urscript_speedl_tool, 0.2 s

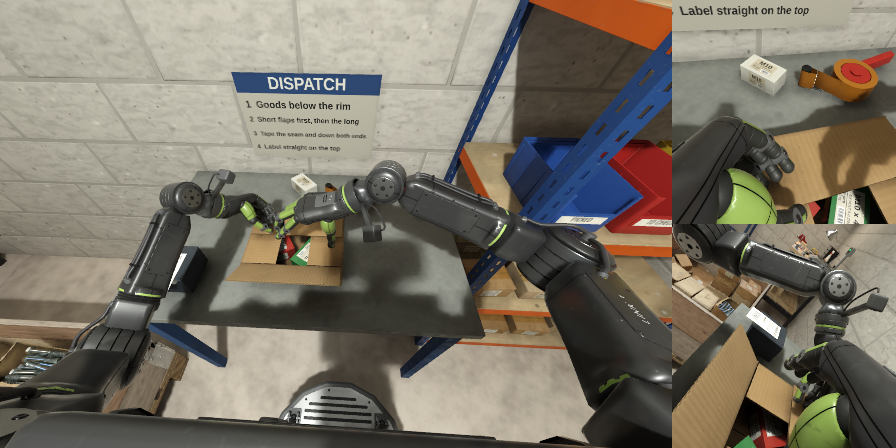R -67 439 328, -28 96 2, -96 -28 5, 96, tips 15 -12 123, 21 106 124, 4 107 125, -12 107 121, -28 105 102. L -178 513 435, 63 76 -18, -4 -21 -98, 30, tips 15 -24 124, 21 -70 125, 4 -69 125, -12 -67 122, -27 -72 109. Base. Head 3 50. Camera 1433, 0 76 65, 100 0 0

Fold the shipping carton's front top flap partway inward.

speedl(in_tool([-0.001, 0.001, 0.001, 0.00, 0.00, 0.00]), a=5) # right
rq_move(0) # right
set_thumb([0.000, 0.000, 0.000]) # right
set_index([0.000, 0.000, 0.000]) # right
set_middle([0.000, 0.000, 0.000]) # right
set_ring([0.000, 0.000, 0.000]) # right
set_little([0.000, 0.000, 0.000]) # right
speedl(in_tool([0.070, 0.004, -0.128, 0.00, 0.00, 0.00]), a=5) # left
rq_move(175) # left
set_thumb([0.000, 0.000, 0.000]) # left
set_index([0.000, 0.000, 0.000]) # left
set_middle([0.000, 0.000, 0.000]) # left
set_ring([0.000, 0.000, 0.000]) # left
set_little([0.000, 0.000, 0.000]) # left
set_base([0.000, 0.000, 0.00])
set_head([0.00, 0.00])
